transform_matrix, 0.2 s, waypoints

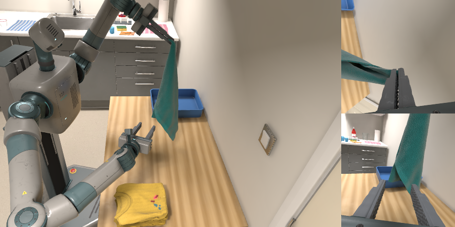R 521 -62 1046, 11 98 -18, 99 -11 0, 55. L 570 148 1386, 82 9 -56, 53 23 81, 3. Base. Camera 704 -914 1798, -7 79 -61, 98 16 8
right matrix: 0.022 0.994 0.106 0.521 0.175 -0.108 0.979 -0.062 0.984 -0.003 -0.176 1.046; gripper: 0.055
left matrix: -0.207 0.531 0.822 0.570 0.968 0.235 0.092 0.148 -0.144 0.814 -0.562 1.386; gripper: 0.003
base: 0.000 0.000 0.000

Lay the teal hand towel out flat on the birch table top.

right matrix: 0.033 0.976 0.213 0.510 0.166 -0.216 0.962 -0.034 0.986 0.003 -0.169 1.030
left matrix: -0.206 0.529 0.823 0.571 0.968 0.235 0.092 0.148 -0.145 0.816 -0.560 1.386; gripper: 0.002
